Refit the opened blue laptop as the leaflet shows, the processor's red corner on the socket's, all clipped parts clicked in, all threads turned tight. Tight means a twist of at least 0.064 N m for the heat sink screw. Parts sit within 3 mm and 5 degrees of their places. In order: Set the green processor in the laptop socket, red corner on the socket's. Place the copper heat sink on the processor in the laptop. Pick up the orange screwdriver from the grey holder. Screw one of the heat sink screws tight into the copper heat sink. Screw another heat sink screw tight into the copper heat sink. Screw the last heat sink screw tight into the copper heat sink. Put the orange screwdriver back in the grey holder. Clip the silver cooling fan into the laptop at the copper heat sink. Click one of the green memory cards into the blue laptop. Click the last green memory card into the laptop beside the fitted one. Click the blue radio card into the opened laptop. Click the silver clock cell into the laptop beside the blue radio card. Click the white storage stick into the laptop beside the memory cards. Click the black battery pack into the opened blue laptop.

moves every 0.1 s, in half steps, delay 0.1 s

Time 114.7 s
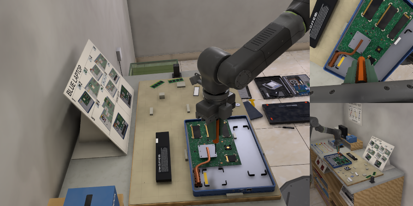C533 R528650428501600500571499570017e605546454

R503498500498388501500
R503498500500396500500
R501504502500436500500
R501510502500486500500
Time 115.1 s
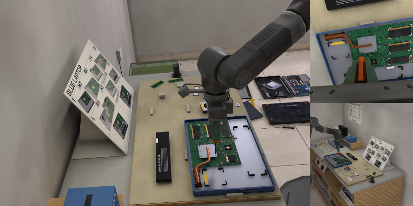C533 R528650428500600500500500600017e605546454

R501506502500544500500
R501504502500590500500
R501504502500610500500
R501504502501614502500
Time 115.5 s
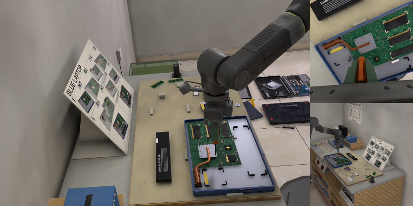C533 R528651428500600500541500591017e605546454

R501504502501614502500
R501504502500614500500
R501504502500614500500
R501504502500614500500
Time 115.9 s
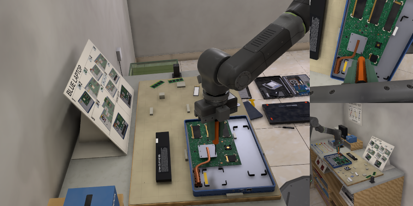C533 R528651428500600500596500529017e605546454

R501504502500614500500
R503504503500614500500
R503504503501614502500
R501504502501614502500
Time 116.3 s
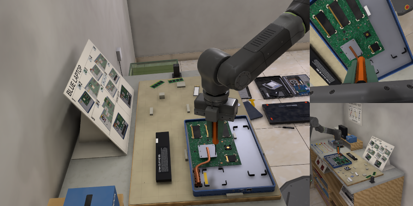C533 R529651428500600500585500447017e605546454

R501504502500614500500
R501504502500614500500
R503504503500614500500
R503504503500614500500
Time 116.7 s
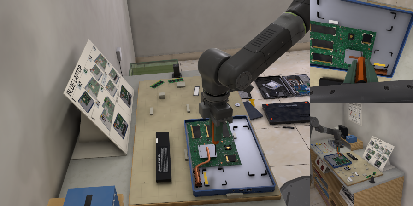C533 R529651428500600500515500401017e605546454

R503504503500614500500
R501504502500614500500
R501504502500614500500
R503504503500614500500
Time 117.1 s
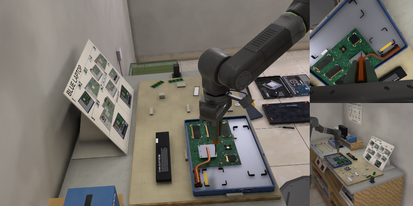C533 R529651428500600500436500424017e605546454

R503504503500614500500
R501504502502608499500
R501504502502568499500
R503504503500524500500
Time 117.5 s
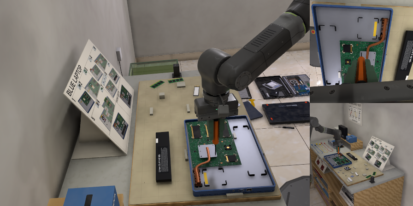C533 R528651428500600500400500492017e605546454

hold
hold
R501498502
R501492502502494499500
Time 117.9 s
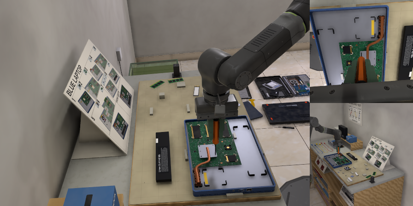C533 R528651428500600500400500496017e605546454

R501492502500454500500
R504494502500410500500
R504496502500392500500
R501498502500390500500
